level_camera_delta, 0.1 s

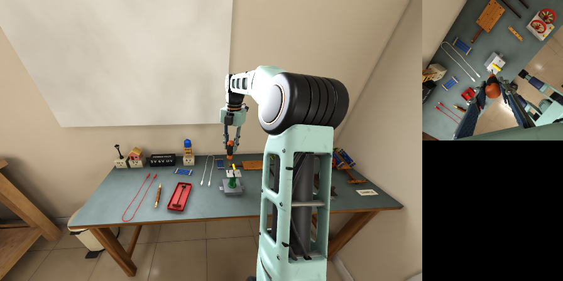R 94 367 563, 1 100 0, 84 -1 -54, 32. Base. Camera 666, 0 51 86, 100 0 0

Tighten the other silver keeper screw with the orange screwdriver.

R502505500500557500468 B500500500
